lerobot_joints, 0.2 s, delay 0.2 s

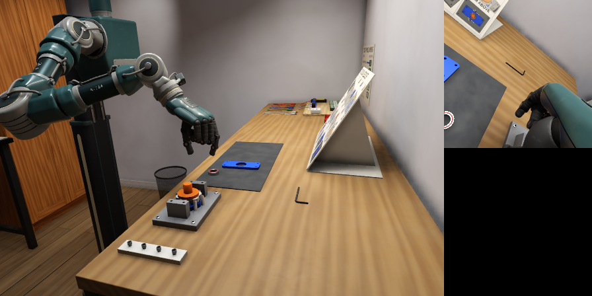R joints 21 54 -20 111 41 -73 31, 536 -285 107, 1 0 -100, 100 -1 1, 28, tips 15 17 125, 15 76 125, 6 44 74, -9 40 66, -21 40 59. Torso joints 711. Base. Camera 832 -896 318, -35 89 -30, 94 35 -6
{"j1.pos": 21.0, "j2.pos": 54.1, "j3.pos": -20.1, "j4.pos": 111.4, "j5.pos": 40.9, "j6.pos": -73.2, "j7.pos": 30.7, "grip.pos": 29, "thumb_x.pos": 15.0, "thumb_y.pos": 17.3, "thumb_z.pos": 124.9, "index_x.pos": 15.5, "index_y.pos": 76.3, "index_z.pos": 125.4, "middle_x.pos": 6.2, "middle_y.pos": 43.6, "middle_z.pos": 74.1, "ring_x.pos": -9.5, "ring_y.pos": 40.0, "ring_z.pos": 66.4, "little_x.pos": -21.4, "little_y.pos": 39.5, "little_z.pos": 59.5, "t1.pos": 710.8, "forward.pos": 0.0, "left.pos": 0.0, "turn_left.pos": 0.0}

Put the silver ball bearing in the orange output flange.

{"j1.pos": 23.3, "j2.pos": 44.7, "j3.pos": -27.9, "j4.pos": 115.8, "j5.pos": 29.5, "j6.pos": -80.3, "j7.pos": 38.8, "grip.pos": 29, "thumb_x.pos": 15.1, "thumb_y.pos": 17.0, "thumb_z.pos": 124.9, "index_x.pos": 15.5, "index_y.pos": 76.4, "index_z.pos": 125.4, "middle_x.pos": 6.1, "middle_y.pos": 43.7, "middle_z.pos": 73.7, "ring_x.pos": -9.5, "ring_y.pos": 40.0, "ring_z.pos": 65.7, "little_x.pos": -21.1, "little_y.pos": 39.5, "little_z.pos": 58.8, "t1.pos": 710.8, "forward.pos": -0.2, "left.pos": -0.2, "turn_left.pos": 0.0}
